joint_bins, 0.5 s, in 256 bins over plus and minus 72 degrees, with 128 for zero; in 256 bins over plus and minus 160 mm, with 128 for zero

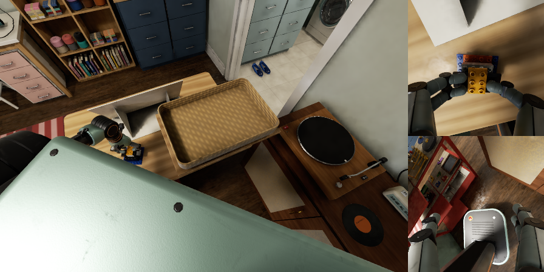R joints -42 2 82 69 -22 37, 170 -175 765, 48 34 -81, 0 -92 -39, 126, tips 0 -75 146, 12 74 147, -12 74 147. L joints -28 50 95 47 -64 118, 288 490 897, 3 2 -100, 39 -92 0, 31, tips 0 25 128, 12 -23 130, -12 -23 130. Torso joints 926. Base. Camera 111 25 1669, 44 17 -88, 37 -93 0

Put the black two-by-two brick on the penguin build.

128 128 128 128 128 128 255 128 128 128 128 128 128 128 128 128 120 141 138 136 131 138 63 128 128 129 128 128 128 128 128 128 128 128 128 128
